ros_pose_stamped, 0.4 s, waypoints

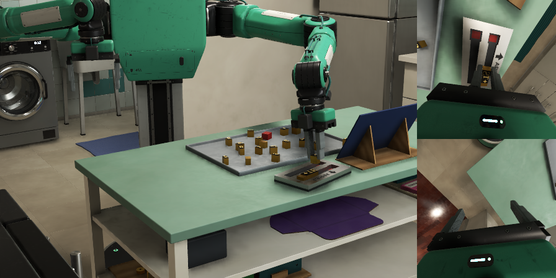R 574 -199 1100, 0 0 -100, 0 100 0, 110. L 763 373 927, 10 8 -99, 78 61 13, 20. Base. Camera 2295 -88 1450, -95 11 -29, 12 99 -2
right_pose: {position: {x: 0.5738, y: -0.1988, z: 1.0996}, orientation: {x: 0.000, y: -1.000, z: 0.001, w: 0.001}}
right_gripper: {position: 0.1100}
left_pose: {position: {x: 0.7625, y: 0.3725, z: 0.9271}, orientation: {x: 0.436, y: 0.898, z: 0.056, w: 0.027}}
left_gripper: {position: 0.0199}
base: {forward: 0.0000, left: 0.0000, turn_left: 0.000}

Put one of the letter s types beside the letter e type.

right_pose: {position: {x: 0.5739, y: -0.1990, z: 1.0996}, orientation: {x: 0.000, y: -1.000, z: 0.001, w: 0.001}}
left_pose: {position: {x: 0.7701, y: 0.3781, z: 0.9116}, orientation: {x: 0.441, y: 0.895, z: 0.060, w: 0.028}}
left_gripper: {position: 0.0000}
base: {forward: 0.0000, left: 0.0001, turn_left: 0.000}
